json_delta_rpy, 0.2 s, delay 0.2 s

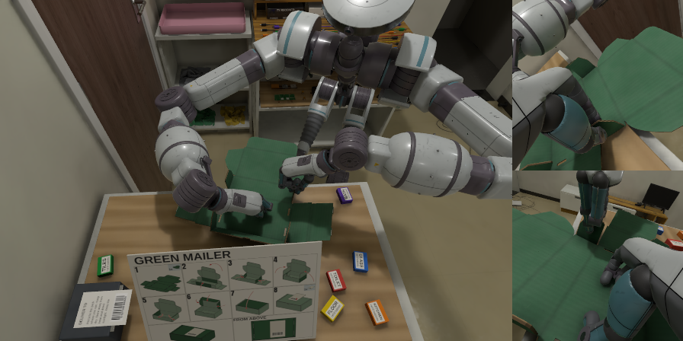R 675 -131 13, -28 -7 -96, -27 96 1, 35, tips 29 18 133, 25 91 135, 9 55 93. L 577 -19 63, 7 1 -100, -19 98 0, 0, tips 22 -47 153, 25 -65 155, 9 -54 90. Base. Camera 1091 73 818, -56 -24 -79, -40 91 1

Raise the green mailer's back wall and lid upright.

{"right": {"grip": 0.38}, "left": {"position": {"x": 11.2, "y": 1.9, "z": 0.9}, "rotation": {"roll": -0.6, "pitch": 1.4, "yaw": 0.0}, "thumb": {"thumb_x": -0.6, "thumb_y": -0.9, "thumb_z": 0.2}, "middle": {"middle_x": 0.0, "middle_y": 0.1, "middle_z": -2.4}}}
